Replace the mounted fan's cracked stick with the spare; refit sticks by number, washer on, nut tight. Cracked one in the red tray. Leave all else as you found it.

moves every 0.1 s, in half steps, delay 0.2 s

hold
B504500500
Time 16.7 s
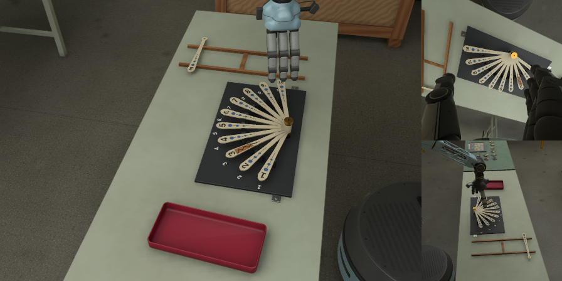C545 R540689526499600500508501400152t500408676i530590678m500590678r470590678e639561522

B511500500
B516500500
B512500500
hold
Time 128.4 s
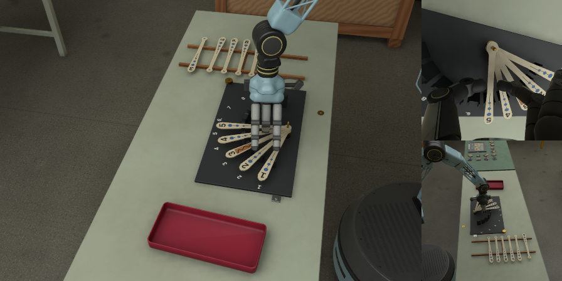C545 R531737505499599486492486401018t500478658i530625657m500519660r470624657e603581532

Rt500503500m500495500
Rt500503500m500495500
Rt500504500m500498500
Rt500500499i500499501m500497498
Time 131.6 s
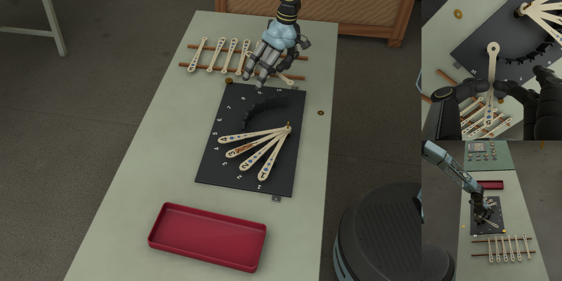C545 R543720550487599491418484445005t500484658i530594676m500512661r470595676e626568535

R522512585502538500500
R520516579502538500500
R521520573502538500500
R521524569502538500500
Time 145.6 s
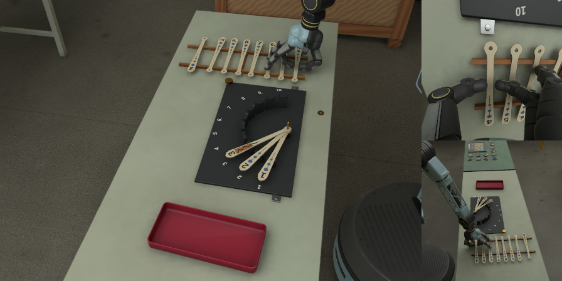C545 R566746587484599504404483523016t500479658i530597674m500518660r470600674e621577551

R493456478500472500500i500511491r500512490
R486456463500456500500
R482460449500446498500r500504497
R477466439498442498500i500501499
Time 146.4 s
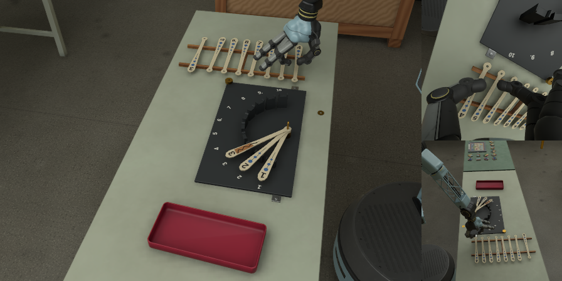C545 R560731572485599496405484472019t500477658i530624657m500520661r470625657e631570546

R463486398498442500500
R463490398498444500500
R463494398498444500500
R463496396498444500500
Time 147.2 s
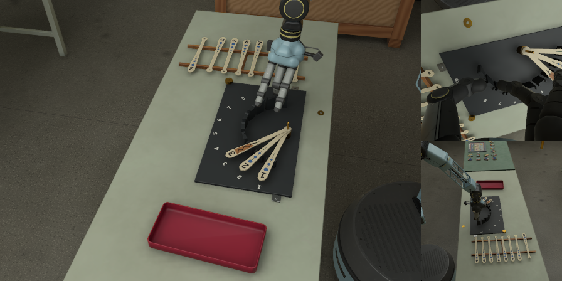C545 R546726530494599486459485410019t500477658i530624657m500520661r470624657e624570539

R468514412498440500500
R472518423498444500500
R477518435500446502500
R482518449500450502500
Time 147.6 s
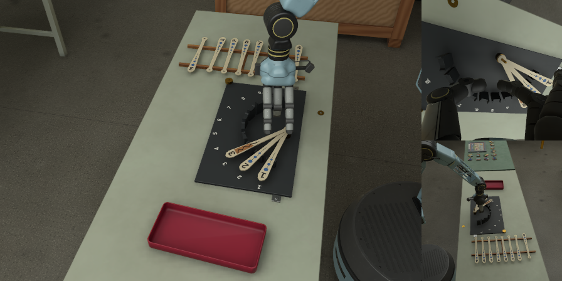C545 R538729510501599486501486401019t500477658i530624657m500520661r470624657e613575537

R486518461500458500500
R491520474500468500500
R493520480500476502500
R495520486498484502500
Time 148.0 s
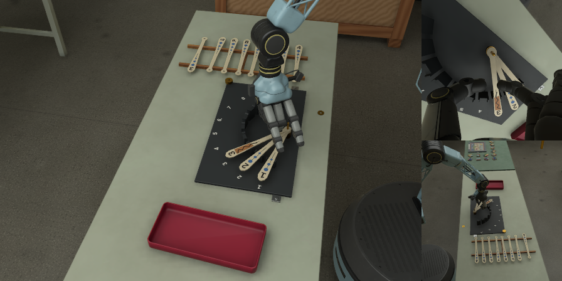C545 R534732499506599487537486408019t500478658i530624657m500520661r470624657e604581537

R496518492500492500500
R500514498500498500500
R502508498
R502504502
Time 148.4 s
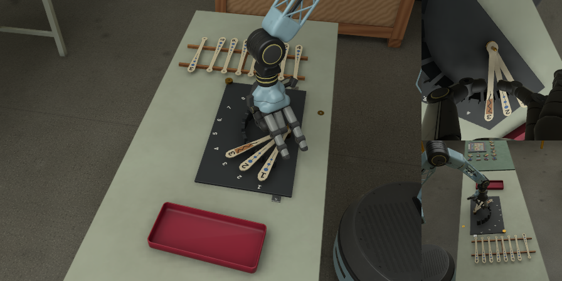C545 R533737496507599488548486414019t500478658i530624657m500520661r470624657e600585537

hold
hold
hold
R500500500
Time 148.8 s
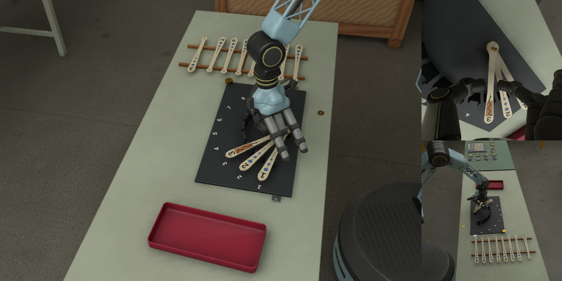C545 R533738496507599488548486414019t500478658i530624657m500520661r470624657e599586537

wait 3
R500508498t500504500m500496499
R500516496t500505500m500494499
R500514498
Rt500504500m500495500
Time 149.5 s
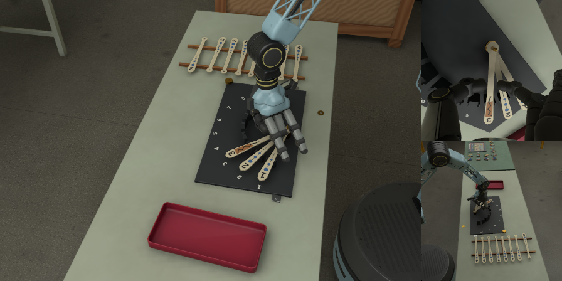C545 R533739495507599488548486414016t500479658i530624657m500519660r470624657e599586537

Rt500503500m500495500
R500500498t500503500m500495500
Rt500504500m500495500
R500498500t500501499i500499501m500498498
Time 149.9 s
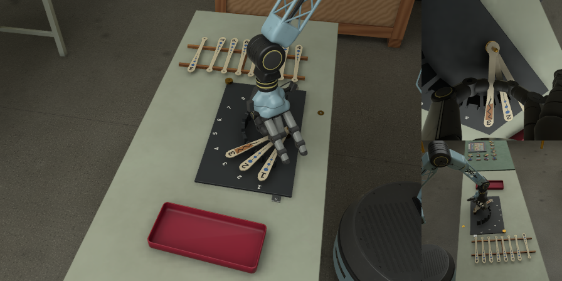C545 R533740495507599488548486414006t500483658i530624657m500512660r470624657e598587537

R500492500t500502498i500494505m500495496r500497503
R500482500t500503497i500493506m500493495r500492507
R500466500i500492506r500491508
R500458500t500504498i500492506m500492496r500490508
R500462500i500492506r500492506
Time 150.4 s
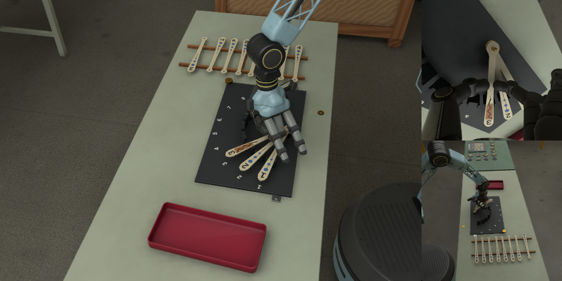C545 R533738495507599488548486414005t500484658i530620661m500512660r470621660e599586537

R500472500i500492505r500494504
R500486500i500492505r500496503
Ri500492505
Ri500492505r500497502
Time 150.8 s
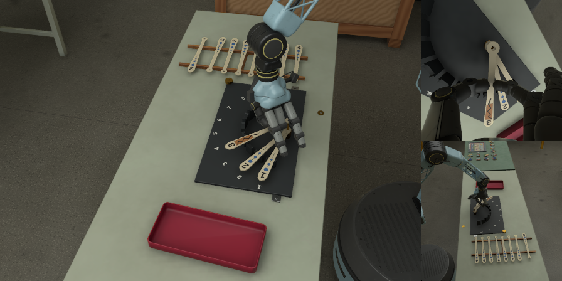C545 R533731495507599488548486414005t500484658i530610668m500512661r470610669e604582536

R500500500i500492504r500499501
R500498498
R498490494500502500500i500495502
R493480486500506500500
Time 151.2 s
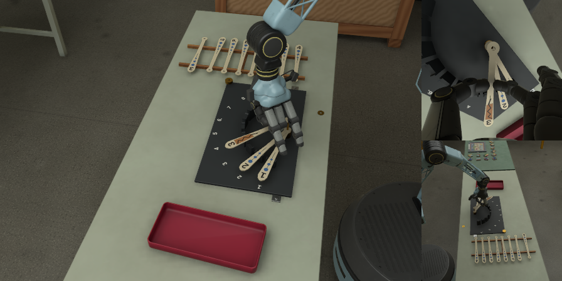C545 R533730495507599488548486414005t500484658i530600674m500512661r470608671e604582536

R486470467500514500500
R477466447500522498500
R466470424502526498500
R460476410502526500500
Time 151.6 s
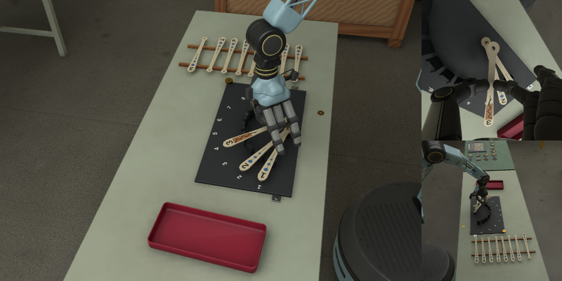C545 R532727492506599487544486411005t500484658i530596676m500512661r470606671e604580534

R457484402502524500500
R459488402500524500500
R457494402500522500500
R457496402500520500500
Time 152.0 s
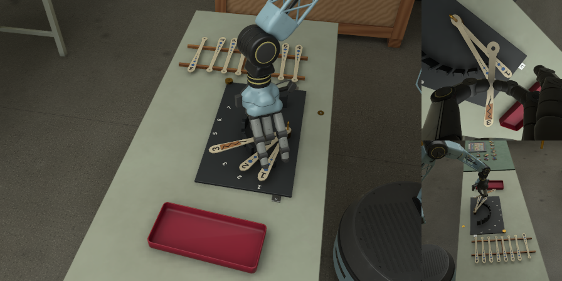C545 R524721474505599488527487404005t500484658i530596676m500512661r470606671e600580522

R457502402500520500500
R457504402500520502500
R457508404500520502500
R459510402500520502500
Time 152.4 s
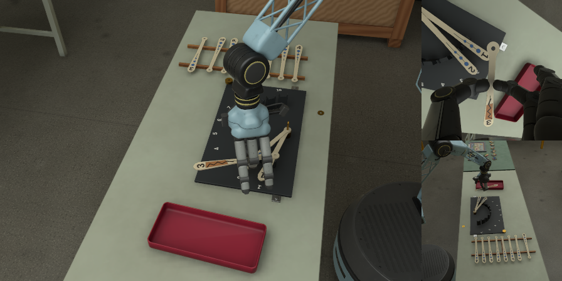C545 R514720453504599487511487401005t500484658i530596676m500512661r470606671e592585510

R459518404502520500500
R459520404500520502500
R460526410500522502500
R464530418500524502500
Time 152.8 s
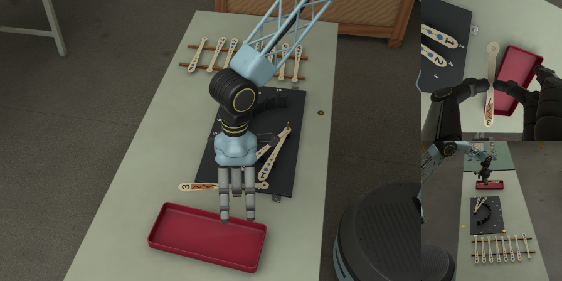C545 R505723433502599487496487401005t500484658i530596676m500512661r470606671e584593495

R471536433500522500500
R479538447500520502500
R486536467500516502500i500499501m500491495
R491534480500510502500
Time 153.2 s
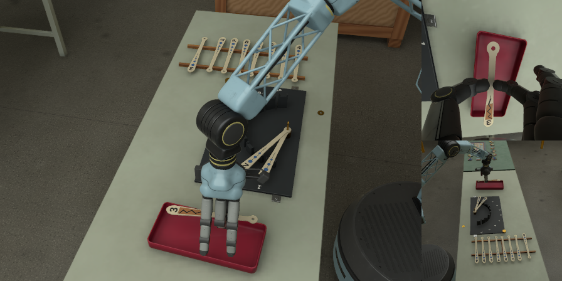C545 R497729415500599488480488403005t500484658i530596676m500512661r470606671e578603482

R494530490500506502500
R496524494
R498512498
R500508500
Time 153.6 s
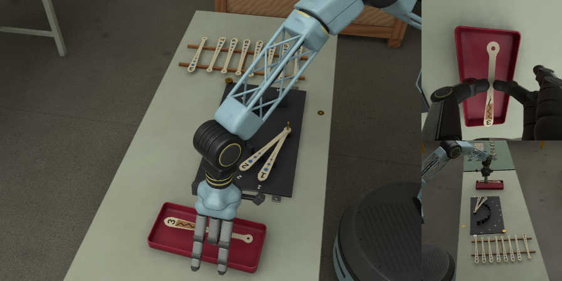C545 R495736410498599488471488405005t500484658i530595676m500512661r470606671e576608476

hold
hold
hold
hold
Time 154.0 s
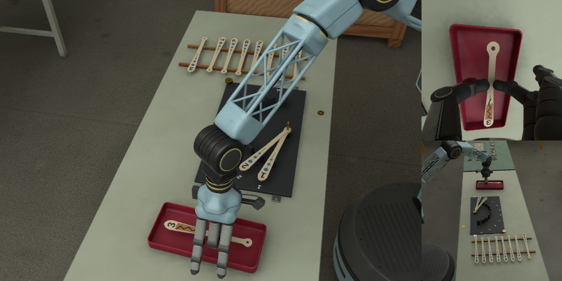C545 R495739409498599488471488405005t500484658i530595677m500512661r470606671e575609475

hold
R500510502
R500522502
R500532502
R500532500
R500528500
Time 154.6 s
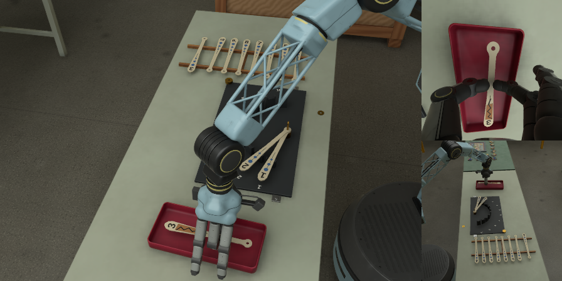C545 R495741410498599488471488405005t500484658i530595677m500512661r470606671e574610475

R500520500
R500514500t500503499m500491494
R502508500
hold
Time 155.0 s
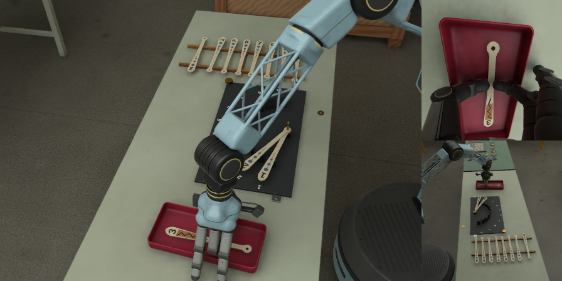C545 R495747410498599488471488405005t500484658i530595677m500512661r470606671e573614474

R500504500
hold
hold
Rt500502500m500495497r500501499
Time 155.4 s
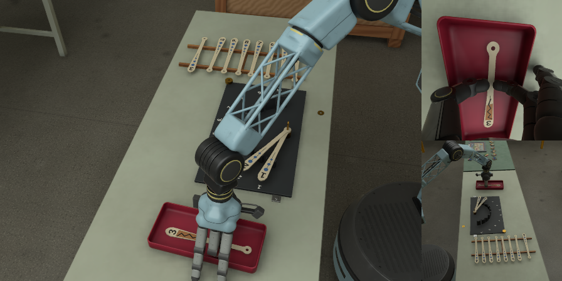C545 R495747410498599488471488405005t500484658i530595677m500512660r470606671e572614474

R500506500t500500501m500499500r500501500
Rt500499500m500501500r500501500
hold
Rt500498500m500502499
Rt500497501m500502500
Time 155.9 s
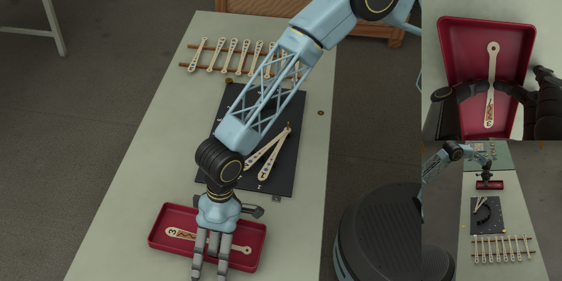C545 R495747410498599488471488405006t500484657i530595677m500513661r470607671e572614474

Rt500493501i500502499m500505500r500502499
R502502500t500491501i500516491m500506500r500508494
R502490502t500490502i500517491m500506500r500511492
R502478502t500491502i500516490m500507501
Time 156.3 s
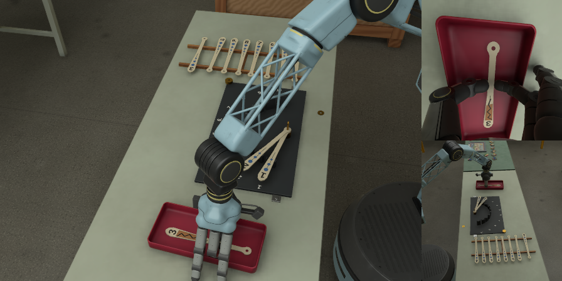C545 R495748409498599488471488405009t500482656i530596676m500514660r470607671e572614474

R500464500t500493502i500514490m500507502r500511491
R500456500t500500501i500511491m500502500r500509492
R500458508500506500500t500504500i500509493
R499468518500514498500m500499500
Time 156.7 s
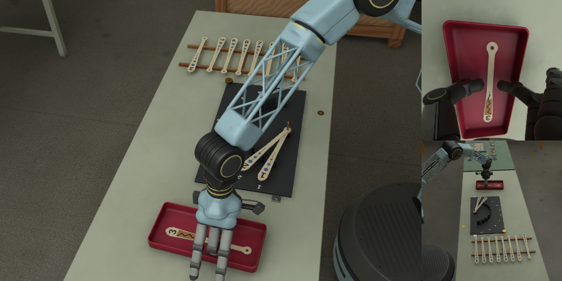C545 R495742409498599488471488405026t500473658i530618663m500521660r470619662e574612474

R497478530500530498500t500504499i500505496m500499500
R496482540500546500500i500504496
R498486550500556500500t500501500i500502498
R497488556502560500500r500501500
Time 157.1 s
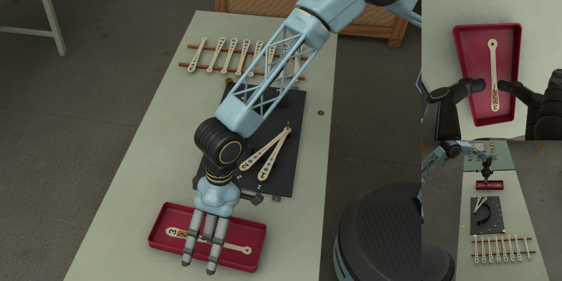C545 R494736414496599488457488411020t500477658i530623658m500521660r470624657e577607476

R497492564502562500500
R497490570502562500500
R496490580502562500500
R494492586502562498500
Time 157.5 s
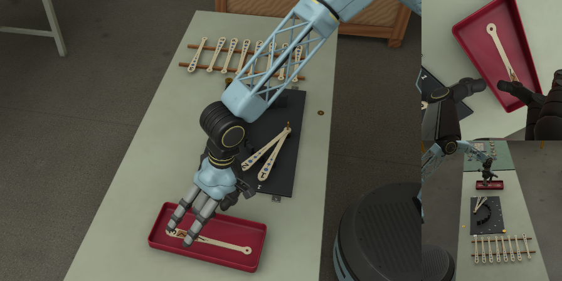C545 R494734426492599491422488438020t500477658i530625657m500521660r470625657e582600476

R494494592502560498500
R491494598502560500500
R493494604502562500500
R493494608502562500500
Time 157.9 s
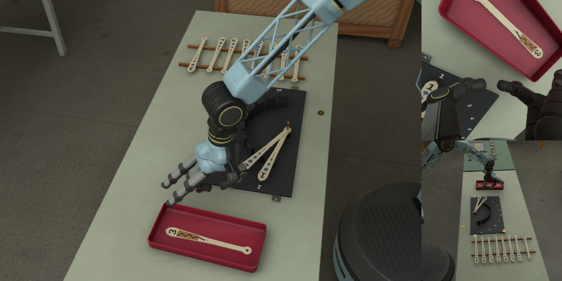C545 R492732445489599496403489479020t500477658i530625657m500521660r470625657e586595476

R493496610500560500500
R493496612500558498500
R491498612502556498500
R491498612502554498500
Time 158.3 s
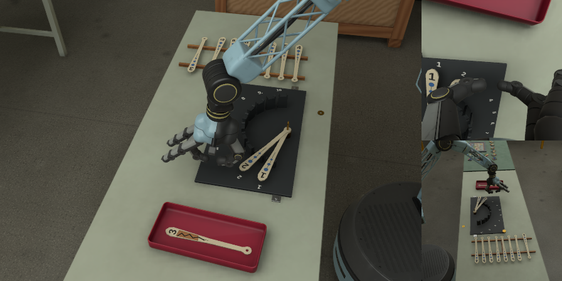C545 R491731468489599500403489523020t500477658i530625657m500521660r470625657e588592479

R493498610502554500500
R493498614502554500500
R493500612502554500500
R491500612500554500500
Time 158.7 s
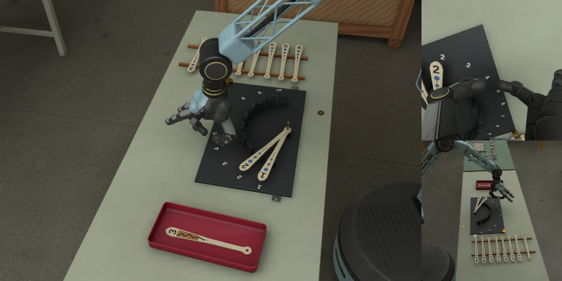C545 R489731492491599505421490560020t500477658i530625657m500521660r470625657e587592483

R491500612500552500500
R491500614500552500500
R491502612500552498500
R493502612502552498500
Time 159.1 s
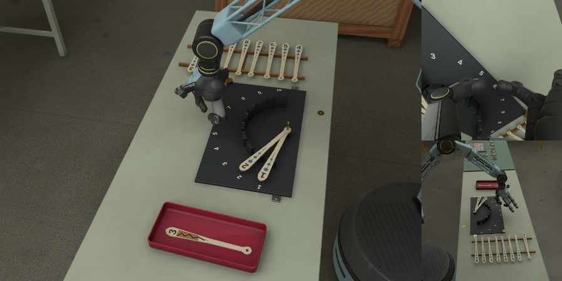C545 R488731515494600507450491586020t500477658i530625657m500521660r470625657e583595488

R493502612502552500500
R491502612502554500500
R491504614500554500500
R491506614500554500500
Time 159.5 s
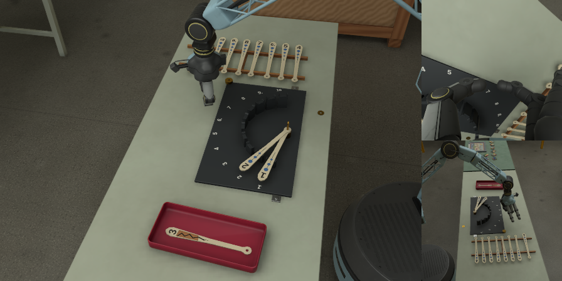C545 R486731539498600509486491599020t500477658i530625657m500521660r470625657e578601495

R493506612500556500500
R493504612500558500500
R491506612502558502500
R491508612502560502500
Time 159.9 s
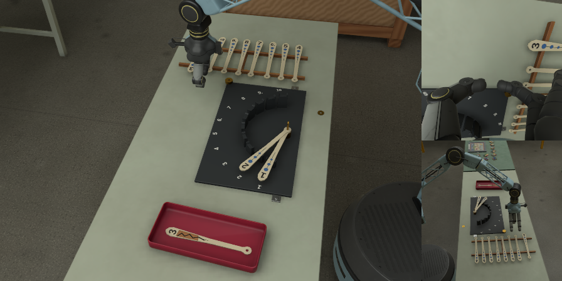C545 R484732563502600508527491596020t500477658i530625657m500521660r470625657e572609504

R493508608500560500500
R493508604500562500500
R493510598500562502500
R494512592500562502500
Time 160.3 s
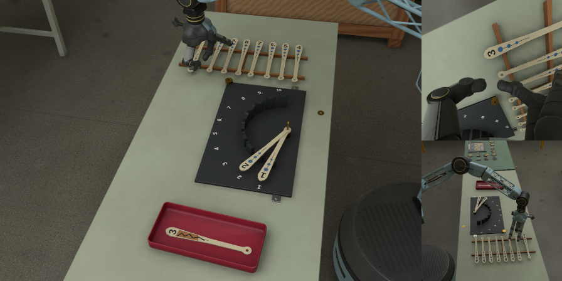C545 R483734586506600506566491575020t500477658i530625657m500521660r470625657e566621516

R494512586500560502500
R494512578500560502500
R495512568502560502500
R497514562500560500500
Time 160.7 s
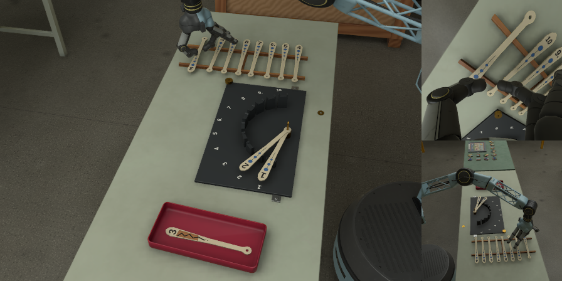C545 R481736605507600503592492538020t500477658i530625657m500521660r470625657e563635530

R498514550500556500500
R498512544500548502500
R496512532500536502500
R499516526500528502500
